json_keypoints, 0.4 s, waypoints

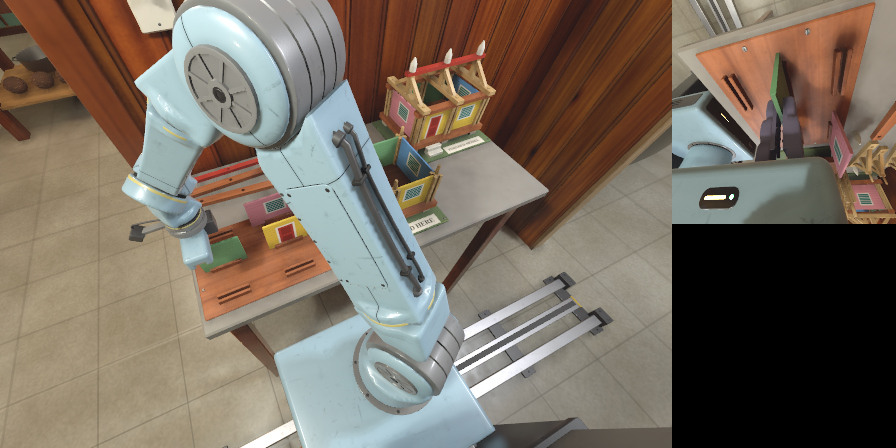R 405 267 79, -1 0 -100, 100 -2 -1, 4. Base. Camera 6 154 611, 53 -24 -81, -42 -91 0
{"arm": {"points": [405.5, 266.6, 199.2, 392.9, 266.9, 79.3, 416.8, 266.5, 79.2]}, "base": [0.0, 0.0, 0.000]}

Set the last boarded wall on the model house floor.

{"arm": {"points": [409.3, 254.9, 357.5, 398.8, 255.3, 237.6, 418.8, 255.0, 237.5]}, "base": [0.0, 0.2, 0.000]}
